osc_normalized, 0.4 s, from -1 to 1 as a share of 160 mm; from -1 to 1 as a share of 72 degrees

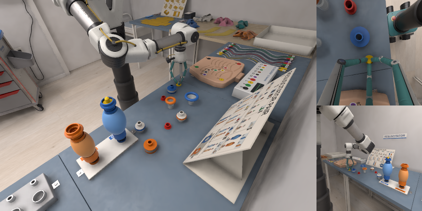R 377 155 22, 0 0 -100, -75 67 0, 10, tips 0 -11 199, 10 6 199, -10 6 199. Base. Camera 844 -484 540, -54 52 -67, 73 68 -6

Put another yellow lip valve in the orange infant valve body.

[0.017, -0.172, 0.421, 0.000, 0.000, 0.000, 1.00, 0.000, 0.000, 0.000, 0.000, 0.000, 0.000, 0.000, 0.000, 0.000, 0.000, 0.000, 0.000]
